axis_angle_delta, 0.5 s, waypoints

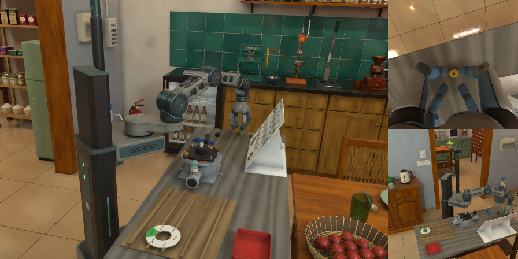R 696 -45 55, 0 0 -100, -33 -94 0, 42, tips 0 -30 158, 31 0 157, 0 31 158, -30 0 157. Base. Camera -637 -1403 705, 56 76 -34, 81 -58 3

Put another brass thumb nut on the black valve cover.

position: -0.1 -0.2 -3.5; rotation: -0.55 0.84 -0.01 0.4; gripper: 4.2; thumb: 0.0 0.0 0.0; index: 0.0 0.0 0.0; middle: 0.0 0.0 0.0; ring: 0.0 0.0 0.0
base: 0.0 0.0 0.0
